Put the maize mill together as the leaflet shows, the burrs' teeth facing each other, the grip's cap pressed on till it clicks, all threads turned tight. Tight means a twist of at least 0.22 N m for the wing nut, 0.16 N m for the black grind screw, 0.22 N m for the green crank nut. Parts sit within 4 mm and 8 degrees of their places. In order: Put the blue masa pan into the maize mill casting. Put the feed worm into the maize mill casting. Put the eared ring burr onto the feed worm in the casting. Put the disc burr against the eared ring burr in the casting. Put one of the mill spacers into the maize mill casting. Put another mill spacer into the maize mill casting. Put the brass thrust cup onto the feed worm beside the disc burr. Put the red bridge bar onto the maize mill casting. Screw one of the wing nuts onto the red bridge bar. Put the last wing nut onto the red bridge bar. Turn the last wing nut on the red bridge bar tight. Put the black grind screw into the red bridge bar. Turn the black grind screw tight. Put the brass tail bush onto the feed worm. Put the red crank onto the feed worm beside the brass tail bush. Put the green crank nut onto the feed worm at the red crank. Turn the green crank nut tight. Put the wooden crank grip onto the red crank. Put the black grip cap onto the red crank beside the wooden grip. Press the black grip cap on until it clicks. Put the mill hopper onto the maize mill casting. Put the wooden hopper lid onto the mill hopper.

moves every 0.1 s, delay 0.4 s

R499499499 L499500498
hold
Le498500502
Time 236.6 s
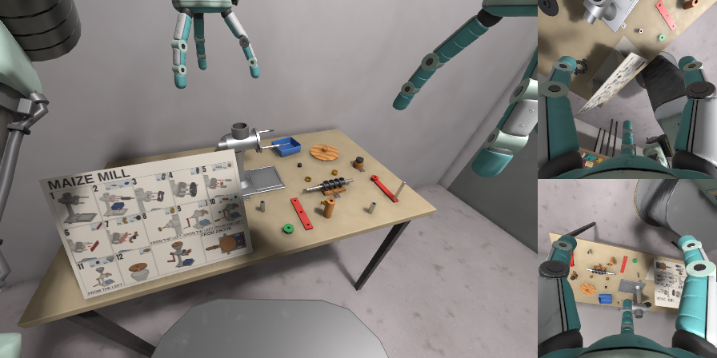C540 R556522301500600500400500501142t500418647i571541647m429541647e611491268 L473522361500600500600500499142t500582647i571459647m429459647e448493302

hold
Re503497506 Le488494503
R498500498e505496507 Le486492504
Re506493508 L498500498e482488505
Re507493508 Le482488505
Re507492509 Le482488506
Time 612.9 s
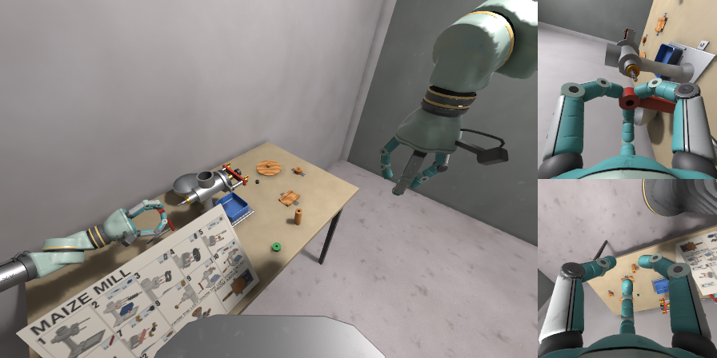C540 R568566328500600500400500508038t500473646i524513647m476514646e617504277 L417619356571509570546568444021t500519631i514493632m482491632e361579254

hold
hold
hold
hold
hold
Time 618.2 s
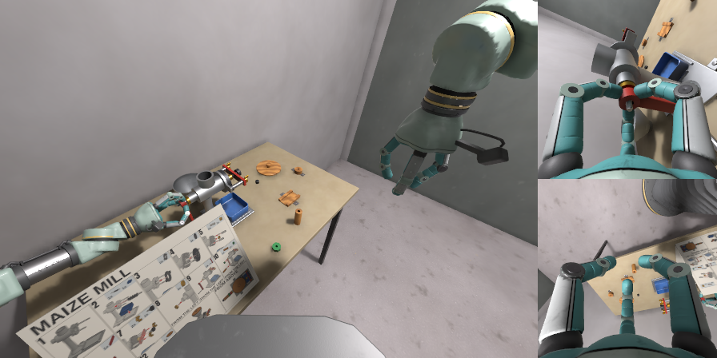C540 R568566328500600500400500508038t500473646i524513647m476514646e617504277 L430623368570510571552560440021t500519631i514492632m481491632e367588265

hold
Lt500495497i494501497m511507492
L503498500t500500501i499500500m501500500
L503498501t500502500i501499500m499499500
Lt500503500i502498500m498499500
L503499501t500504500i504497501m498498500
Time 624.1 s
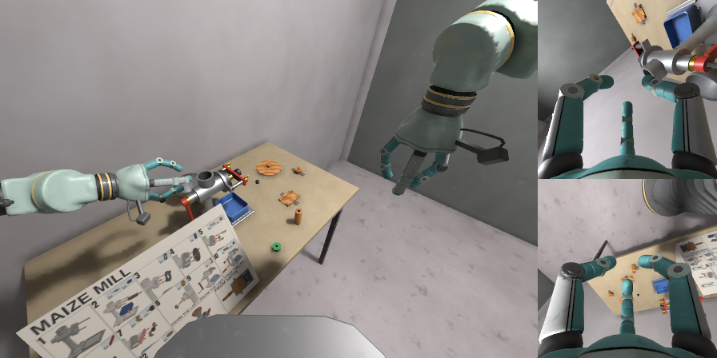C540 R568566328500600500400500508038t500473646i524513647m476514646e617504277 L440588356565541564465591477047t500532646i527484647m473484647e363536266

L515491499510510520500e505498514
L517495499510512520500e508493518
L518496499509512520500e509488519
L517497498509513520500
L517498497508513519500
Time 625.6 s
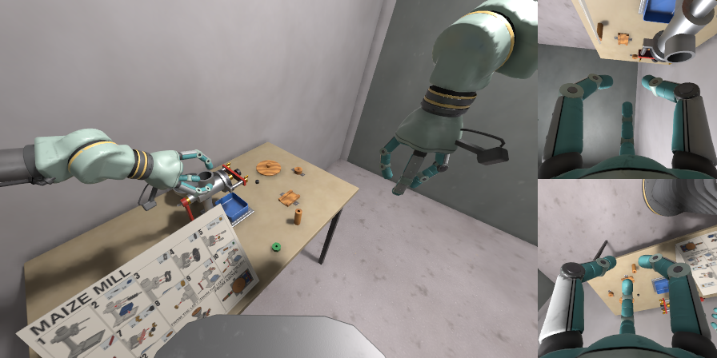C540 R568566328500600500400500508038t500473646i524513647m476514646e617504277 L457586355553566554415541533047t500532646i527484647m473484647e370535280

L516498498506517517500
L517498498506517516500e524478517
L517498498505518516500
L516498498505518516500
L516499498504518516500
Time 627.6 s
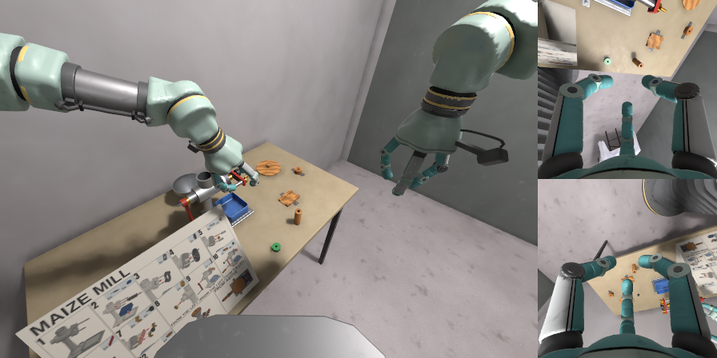C540 R568566328499600500400499508038t500473646i524513647m476514646e617504276 L483586353528592529497471596047t500532646i527484647m473484647e407509303

L515524498500522510500
L515529498500523510500
L515536498499523510500
L515541498498523509500
L515548498498523509500
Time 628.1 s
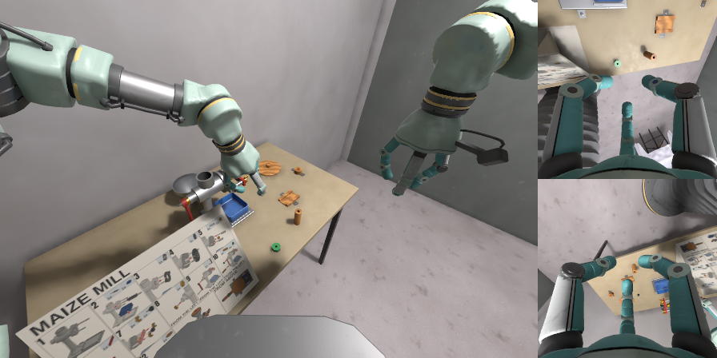C540 R568567328499600500400499508038t500473646i524513647m476514646e617504276 L490592353521596521532473591047t500532646i527484647m473484647e418509308

L514553498498523508500
L514556498498523508500
L514558498498523507500
L515558498497523507500
L515558498497523506500
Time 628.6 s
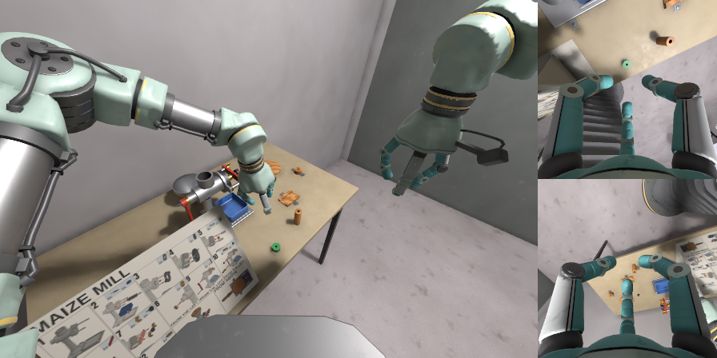C540 R568567328499600500400499508038t500473646i524513647m476514646e617504276 L496609352513598513564482575047t500532646i527484647m473484647e430517316

L515557498496523506500
L514557498496523506500
L513550498496520505500
L510540498497516504500e522543501
L506525498499510502500
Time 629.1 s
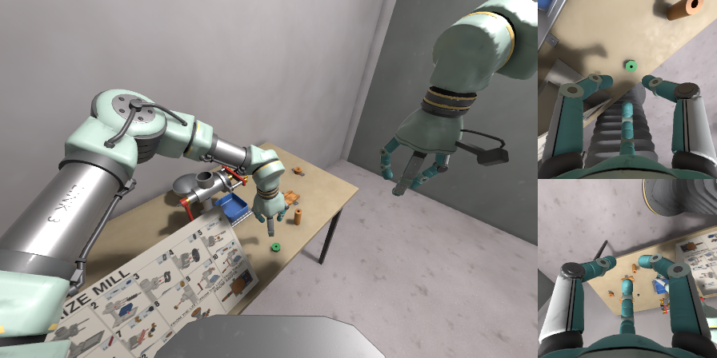C540 R568567328499600500400499508038t500473646i524513647m476514646e617504276 L503634352505600505587493549047t500532646i527484647m473484647e444534323

hold
hold
hold
L499498499500500500500
hold
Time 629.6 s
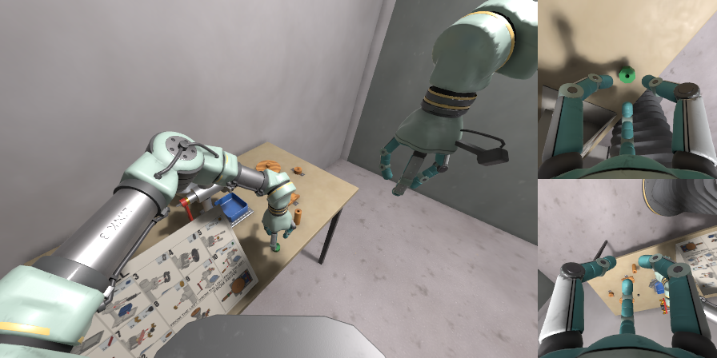C540 R568567328499600500400499508038t500473646i524513647m476514646e616504276 L507653351500600500596501527047t500532646i527484647m473484647e455553324

hold
hold
hold
hold
L498499498
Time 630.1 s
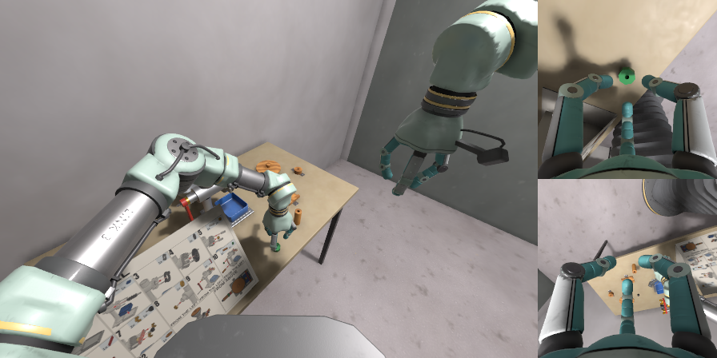C540 R568566328499600500400499508038t500473646i524513647m476514646e617504276 L507653351499600500597501526047t500532646i527484647m473484647e456554325

L497499499
hold
L498498499
hold
hold
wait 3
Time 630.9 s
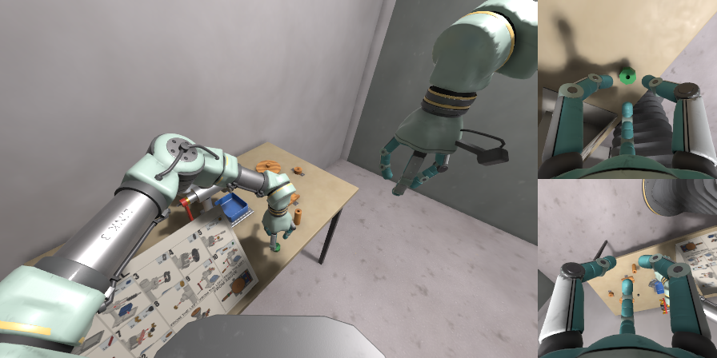C540 R568566328499600500400499508038t500473646i524513647m476514646e617504276 L507653351499600500597501526047t500532646i527484647m473484647e455554324

L499510498
L499521498500501499500
L499530497
L499531498e502531497
L499525499e502528497
L499518499e500524497
L499509499501500500500e500515498
hold
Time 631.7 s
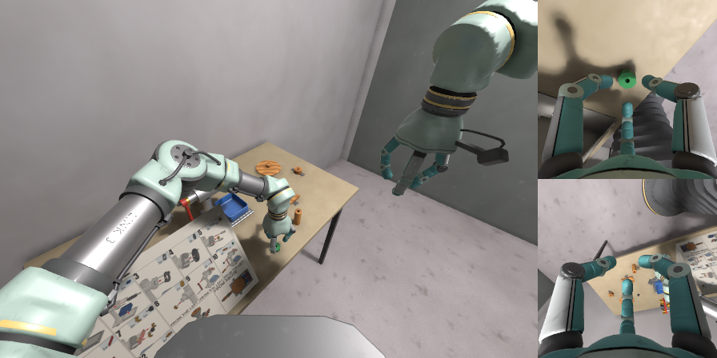C540 R568566328499600500400499508038t500473646i524513647m476514646e617504276 L507659351500600500597500526047t500532646i527484647m473484647e456558324

hold
hold
Lt500496500i496503500m504502500
Lt500488500i490506500m510506500
Li490506500m510506500
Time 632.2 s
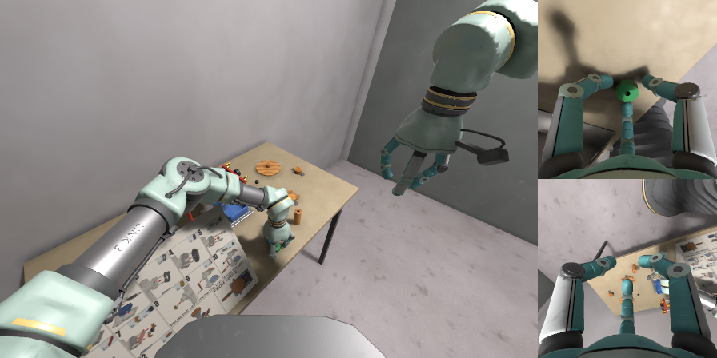C540 R568566328499600500400499508038t500473646i524513647m476514646e617504276 L507666351500600500597500525047t500532646i527484647m473484647e456566324

Lt500497499i495503498m505503498
Lt500491496i486508493m514508493
Lt500484492i479512488m520512488
Lt500480491i475514486m524514486
Lt500479490i474515484m526514484
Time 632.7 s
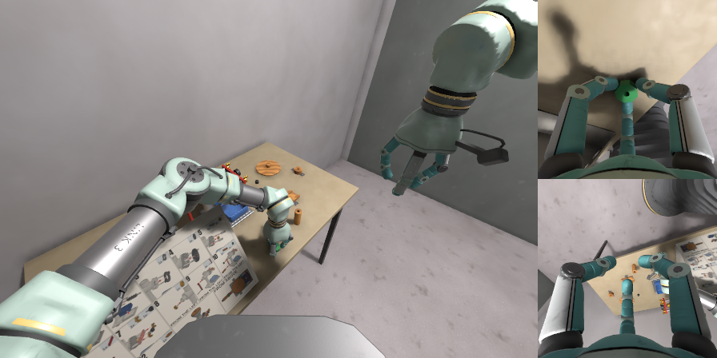C540 R568566328499600500400499508038t500473646i524513647m476514646e617504276 L507666351500600500597500525030t500522647i520488647m480488647e456566324

Lt500479489i474515483m527514483
hold
hold
L499484498
L497468499501500499500
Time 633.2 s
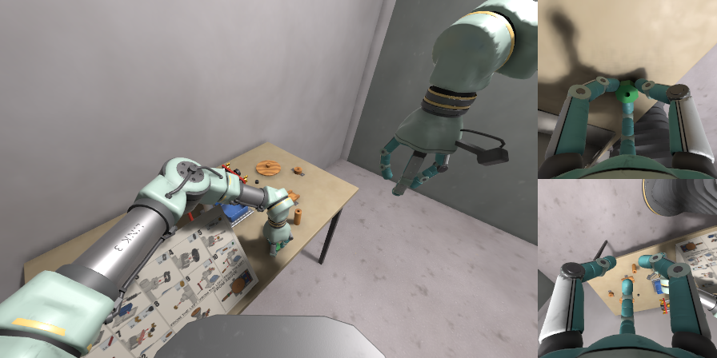C540 R568566328499600500400499508038t500473646i524513647m476514646e617504276 L507666351500600500597500525026t500521646i518490646m481490645e456566324

L492449501503499495500
L486439502505498491500
L479434504507497487500
L474433506508497484500
L472433507509497482500
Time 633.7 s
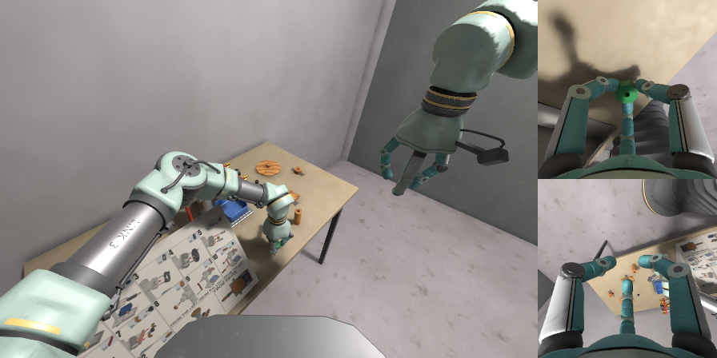C540 R568566328499600500400499508038t500473646i524513647m476514646e617504276 L507661351501600501597499525026t500521645i518490646m482490645e455563324

L472433507509497481500
L472434506509497480500
L472434506509497480500
L472434507509497480500
L472434507509497481500e441489468
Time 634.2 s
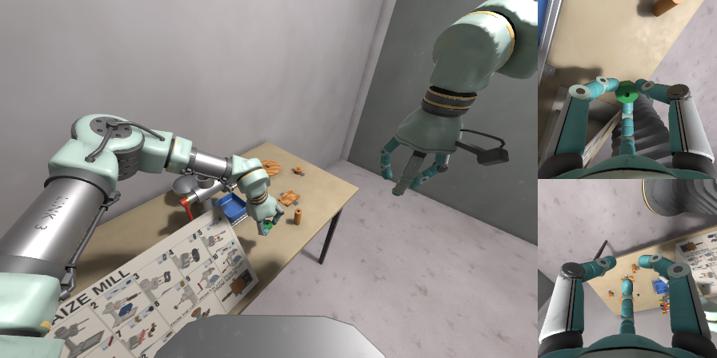C540 R568566328499600500400499508038t500473646i524513647m476514646e617504276 L498633354521597512593476528026t500521645i518490646m482490645e432544323

L471435507509497481500e445492466
L472437506508498481500e452496467
L476445505507498483500e460502471
L482457504506499487500
L490474502504499492500
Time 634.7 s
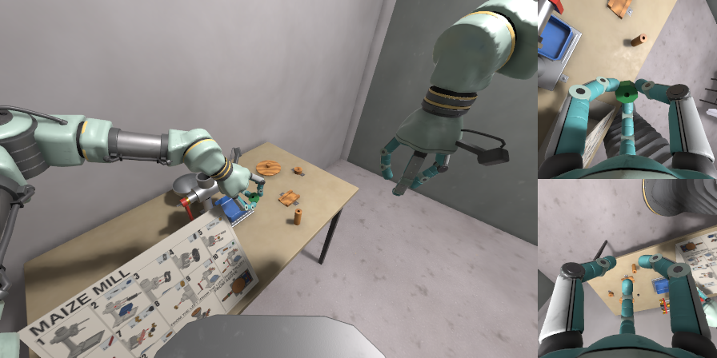C540 R568566328499600500400499508038t500473646i524513647m476514646e617504276 L488605358546585526581447527026t500521645i518490646m482490645e403535312

hold
hold
L500499499
hold
hold
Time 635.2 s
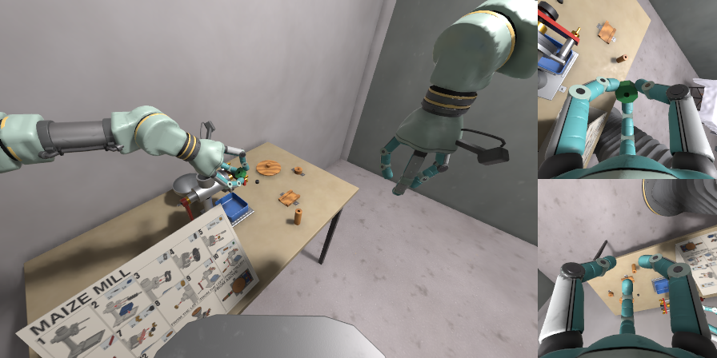C540 R568566328499600500400499508038t500473646i524513647m476514646e617504277 L480586361561571535568430523026t500521645i518490646m482490645e387534301

Le504495502
Le507483501
Le511472500
L501498499e513467499
L501498498500500500500e515467499
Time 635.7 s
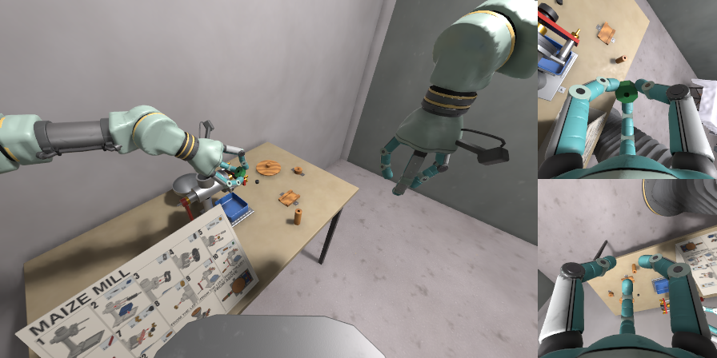C540 R568566328499600500400499508038t500473646i524513647m476514646e617504276 L480586361562571535567430523026t500521645i518490646m482490645e386535300

Le517468499
Le517470499
L499499499e518474500
Le517477500
Le516481501
